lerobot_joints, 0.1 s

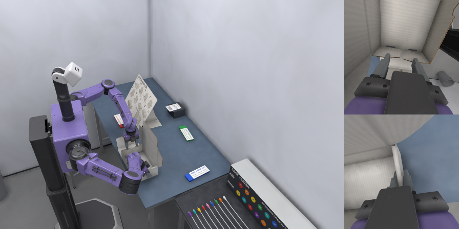R joints 89 52 57 125 -122 -68 104, 445 -164 836, 44 6 -90, 13 -99 0, 13. L joints 91 34 71 115 -72 -87 23, 399 74 887, 0 0 -100, -99 -10 0, 61. Torso joints 786. Base. Camera 114 -1267 2222, 31 73 -61, 93 -36 4
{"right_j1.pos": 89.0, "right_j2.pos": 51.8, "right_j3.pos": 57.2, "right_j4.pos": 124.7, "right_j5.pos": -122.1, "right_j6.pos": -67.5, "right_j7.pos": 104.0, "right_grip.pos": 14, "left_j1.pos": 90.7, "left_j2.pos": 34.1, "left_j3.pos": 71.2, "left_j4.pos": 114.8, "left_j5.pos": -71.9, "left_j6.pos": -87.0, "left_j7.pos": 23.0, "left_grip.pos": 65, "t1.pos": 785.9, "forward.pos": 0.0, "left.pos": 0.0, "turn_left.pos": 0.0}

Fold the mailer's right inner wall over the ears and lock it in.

{"right_j1.pos": 87.0, "right_j2.pos": 50.4, "right_j3.pos": 56.5, "right_j4.pos": 122.1, "right_j5.pos": -123.9, "right_j6.pos": -66.1, "right_j7.pos": 104.6, "right_grip.pos": 10, "left_j1.pos": 90.3, "left_j2.pos": 33.7, "left_j3.pos": 71.0, "left_j4.pos": 114.1, "left_j5.pos": -72.0, "left_j6.pos": -86.7, "left_j7.pos": 22.7, "left_grip.pos": 66, "t1.pos": 784.3, "forward.pos": 0.0, "left.pos": 0.0, "turn_left.pos": 0.0}
